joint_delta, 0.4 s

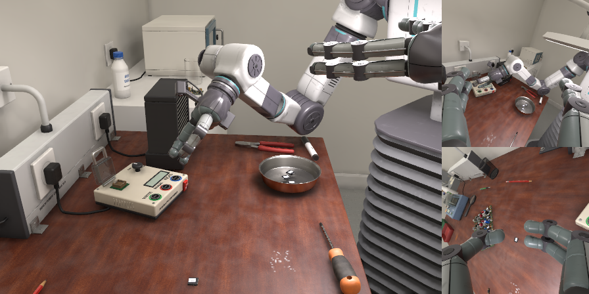R joints 28 15 -1 109 -158 72 -51, 694 -211 178, 79 17 -59, -25 -79 -56, 25, tips 0 -23 129, 12 19 130, -12 19 130. L joints 59 28 -18 97 123 -82 56, 589 70 414, -19 -98 -7, -97 17 20, 126, tips 0 75 145, 12 -74 147, -12 -74 147. Torso joints 210. Camera 1053 354 508, -57 -71 -42, -78 63 -1

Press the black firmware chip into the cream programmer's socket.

R572528332380461455721499t500502500i500501500m500501500 L499500500501500500500500
